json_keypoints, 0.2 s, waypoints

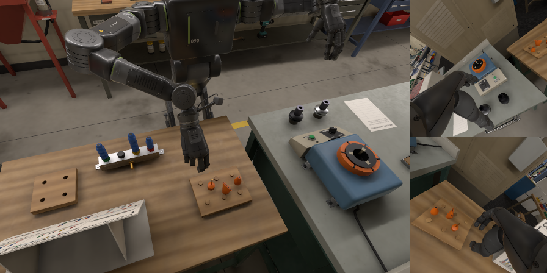R 544 -172 1009, 0 1 -100, 100 1 0, 35, tips 15 22 125, 24 72 126, 6 72 125, -10 40 66, -21 39 60. L 335 351 1223, 0 0 -100, -100 0 0, 96, tips 15 12 123, 21 -106 124, 4 -106 125, -13 -107 122, -28 -104 102. Base. Camera 917 -317 1640, -57 25 -78, 33 94 6
{"right": {"points": [544.0, -172.2, 1128.9, 516.2, -171.8, 1009.0, 571.2, -171.3, 1008.9], "thumb": [15.1, 21.9, 124.5], "index": [24.3, 72.4, 125.9], "middle": [5.8, 71.5, 125.3], "ring": [-9.8, 40.0, 66.1], "little": [-21.0, 38.7, 59.6]}, "left": {"points": [335.3, 351.0, 1343.3, 277.0, 351.0, 1223.4, 393.0, 350.9, 1223.2], "thumb": [15.0, 12.0, 123.1], "index": [21.1, -105.6, 124.2], "middle": [4.0, -106.2, 125.3], "ring": [-12.5, -106.9, 121.5], "little": [-28.1, -104.4, 102.2]}, "base": [0.0, 0.0, 0.000]}

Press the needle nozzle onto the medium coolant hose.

{"right": {"points": [572.7, -140.8, 1096.5, 545.9, -143.2, 976.4, 600.7, -137.7, 976.7], "thumb": [14.9, 22.0, 124.5], "middle": [5.8, 71.6, 125.3], "ring": [-9.8, 40.0, 65.9], "little": [-20.8, 38.6, 59.7]}, "left": {"points": [335.4, 351.2, 1342.9, 277.2, 351.3, 1223.0, 393.2, 351.2, 1222.7]}, "base": [0.0, 0.1, 0.000]}
